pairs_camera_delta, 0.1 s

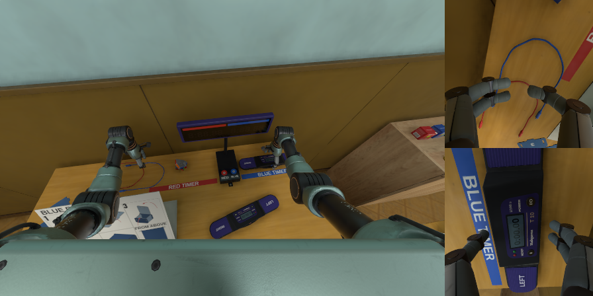R 292 65 897, 0 57 82, -14 -81 57, 101, tips 0 -60 146, 12 58 147, -12 58 147. L -438 77 824, -2 58 81, 42 75 -52, 24, tips 0 21 130, 12 -20 130, -12 -20 130. Base. Head 0 55. Camera 810, 0 -57 -82

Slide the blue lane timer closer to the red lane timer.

R: position x=-1 y=+3 z=+4 rotation rx=+0.1 ry=+0.0 rz=+0.0 grip=+1 thumb thumb_x=+0 thumb_y=-1 thumb_z=+0 index index_x=+0 index_y=+1 index_z=+0 middle middle_x=+0 middle_y=+0 middle_z=+0 | L: position x=+0 y=+0 z=+0 grip=+1 thumb thumb_x=+0 thumb_y=+0 thumb_z=+0 index index_x=+0 index_y=+0 index_z=+0 middle middle_x=+0 middle_y=+0 middle_z=+0 | base forward=+0 left=+0 turn_left=+0.0
